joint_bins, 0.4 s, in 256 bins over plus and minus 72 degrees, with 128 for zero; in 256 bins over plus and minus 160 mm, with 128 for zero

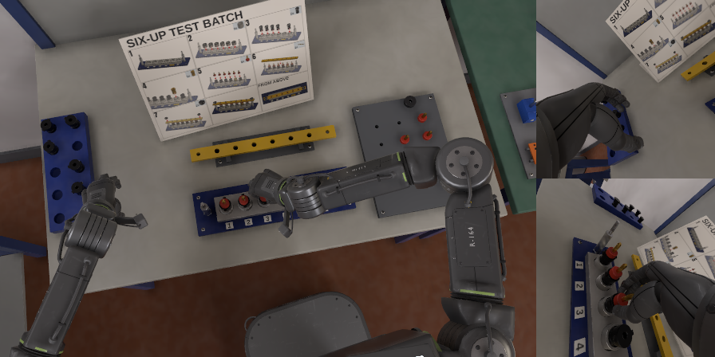R joints 94 25 -113 109 50 -45 62, 483 27 67, 2 0 -100, 74 68 1, 17, tips 13 22 104, 20 52 105, 5 52 105, -9 36 47, -18 35 43. L joints 103 72 -102 109 70 -60 43, 543 331 183, 0 0 -100, -100 0 0, 52, tips 12 -7 104, 20 -72 105, 5 -72 105, -8 -34 55, -18 -33 50. Torso joints 748. Base. Camera 246 88 1170, 24 -7 -97, -30 -95 0

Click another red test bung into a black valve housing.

136 130 130 132 137 126 125 97 128 120 128 128 136 128 128 137 128 128 128 128 128 127 130 128 128 128 129 128 128 128 166 128 128 128 128 128 128 128 128 128 128 128 128 128 128 128 128 128 128 128
